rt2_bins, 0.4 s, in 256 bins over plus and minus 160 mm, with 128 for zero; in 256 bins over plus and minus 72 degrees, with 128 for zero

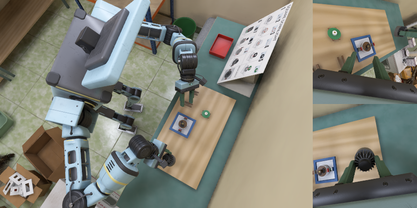R 483 -329 116, 46 -8 -88, -23 -97 -3, 50. L 527 -44 133, 13 -66 -74, -70 -59 41, 45. Base. Camera 530 -347 1025, -16 28 -95, 97 22 -10

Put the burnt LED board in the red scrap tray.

0 128 128 128 128 128 128 162 127 89 114 144 119 129 151 128 128 128
